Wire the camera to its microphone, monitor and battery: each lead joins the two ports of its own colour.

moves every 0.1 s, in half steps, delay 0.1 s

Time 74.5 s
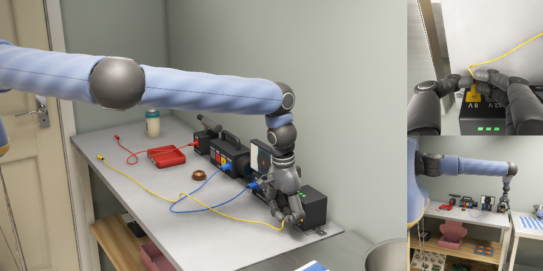C522 R551699576508600504459500591000t500485659i515505660m485511660e448582531

R508496507
R510494508
R496496501m500497499
R494496500t500505498i500497499
Ri500496498m500496498
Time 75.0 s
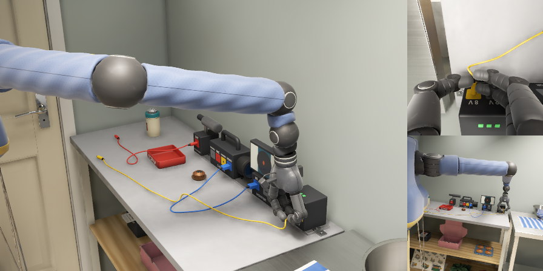C522 R552699577508600504459500591000t500485659i515505660m485511660e448582532

Rt500506497
Ri500495497m500495498
Rt500507496
R496496501500498500500
R496496499500492500500
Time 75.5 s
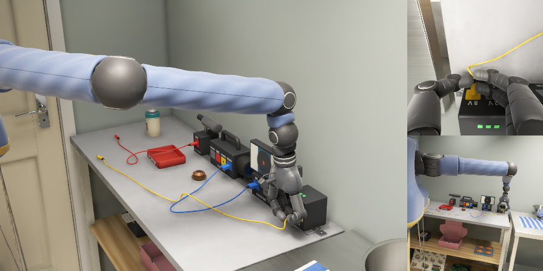C522 R552699577508600504458500591000t500486659i515505660m485511660e448582532

R497496497500488500500
R501496498m500495498
R504496501
R506494506t500508496i500494497m500494498
R508494507500500500500t500508495i500494496m500493497
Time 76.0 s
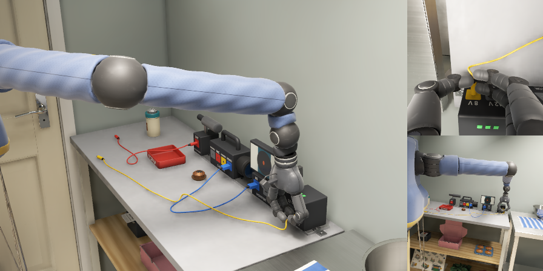C522 R552699577508600504454500589000t500486659i515504660m485511660e449582533

R510496508t500509495i500493496
R512496508
R513496511
R515496512
R519496513
